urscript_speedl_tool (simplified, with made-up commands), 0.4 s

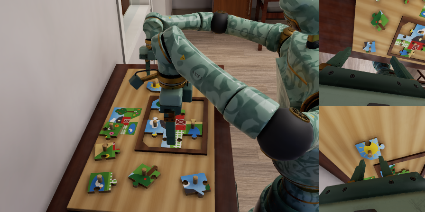R -52 663 1177, -4 97 -22, 98 -1 -21, 38. L 13 504 646, 0 100 0, 14 0 99, 110. Base. Camera 1655, -3 57 82, 100 5 0

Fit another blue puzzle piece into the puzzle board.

right: speedl(in_tool([0.008, -0.006, 0.004, 0.00, -0.02, 0.01]), a=5)
right: rq_move(166)
left: speedl(in_tool([0.000, 0.000, 0.000, 0.00, 0.00, 0.00]), a=5)
left: rq_move(0)
set_base([0.000, 0.000, 0.000])
